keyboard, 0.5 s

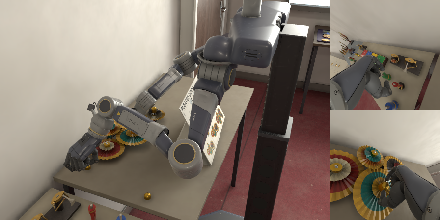R -149 872 1304, 0 100 0, -51 0 86, 20, tips 16 23 106, 17 70 108, 7 45 62, -10 42 56, -22 42 51. L -273 732 864, 1 100 0, 83 -1 56, 19, tips 16 -23 107, 17 -71 108, 6 -43 74, -10 -40 66, -21 -39 59. Base. Camera 1735, 0 50 86, 100 0 0

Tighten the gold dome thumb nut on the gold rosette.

R> a2 f1 q56 x1 thumb 1 0 0 middle 0 -2 9 ring 0 -2 9 little 0 -3 6
